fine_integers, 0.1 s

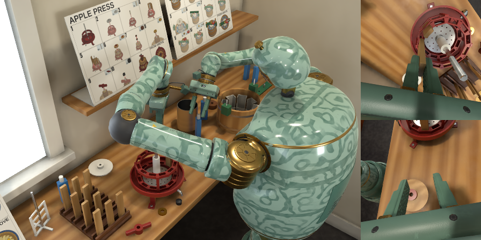R 442 -86 184, -17 63 -75, 96 27 1, 41. L 451 124 255, 1 1 -100, -50 86 1, 9. Base. Camera -286 916 1057, 51 -63 -59, -77 -63 1
44179,-8578,18403,-15183,-20022,-5757,4054,45052,12361,25473,-8178,30219,183,887,0,0,0

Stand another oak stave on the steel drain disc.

44175,-8597,18441,-15183,-20021,-5763,4054,45063,12344,24389,-8174,30205,81,0,2,10,-1
